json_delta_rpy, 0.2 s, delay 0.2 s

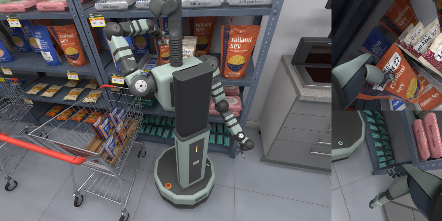R -214 -355 490, -19 -13 -97, 94 -30 -15, 81, tips 13 -10 103, 18 89 104, 3 90 105, -11 90 102. L 456 -121 1140, 19 -23 -95, -73 62 -30, 3, tips 13 -29 105, 18 -44 106, 3 -44 105, -11 -39 103. Base. Camera -704 392 1631, 69 -28 -67, -44 -89 -8

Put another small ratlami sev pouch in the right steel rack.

{"right": {"position": {"x": 0.3, "y": -0.2, "z": 0.0}}, "left": {"position": {"x": 20.4, "y": -19.2, "z": -10.6}, "grip": 0.00}}
